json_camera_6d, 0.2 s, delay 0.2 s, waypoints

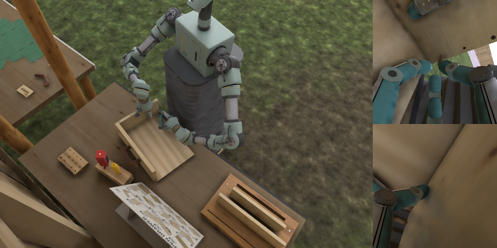R -237 -56 1587, -2 53 85, -62 -67 41, 8, tips 0 -16 145, 4 9 140, -5 9 141. L -146 -55 1601, -59 -54 60, -13 -67 -73, 13, tips 0 15 147, 12 -7 146, -13 -7 146. Base. Camera 2141, 2 -52 -86
{"right": {"position": [-0.237, -0.056, 1.587], "rotation": [-0.781, 0.523, -0.340, -0.624, -0.668, 0.406], "gripper": 0.008, "thumb": [0.000, -0.016, 0.145], "index": [0.004, 0.009, 0.140], "middle": [-0.005, 0.009, 0.141]}, "left": {"position": [-0.146, -0.055, 1.601], "rotation": [-0.792, 0.517, -0.324, -0.135, -0.667, -0.733], "gripper": 0.013, "thumb": [0.000, 0.015, 0.147], "index": [0.012, -0.007, 0.146], "middle": [-0.013, -0.007, 0.146]}, "base": [0.000, 0.000, 0.000]}

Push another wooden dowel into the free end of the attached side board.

{"right": {"position": [-0.238, -0.050, 1.602], "rotation": [-0.790, 0.521, -0.323, -0.613, -0.681, 0.401], "gripper": 0.044, "thumb": [0.000, 0.025, 0.111], "index": [-0.029, -0.016, 0.098], "middle": [0.029, -0.016, 0.098]}, "left": {"position": [-0.146, -0.054, 1.600], "rotation": [-0.788, 0.523, -0.324, -0.143, -0.669, -0.730], "gripper": 0.000, "thumb": [0.000, -0.002, 0.140], "index": [-0.001, 0.001, 0.138], "middle": [0.002, 0.001, 0.138]}, "base": [0.000, 0.000, 0.000]}
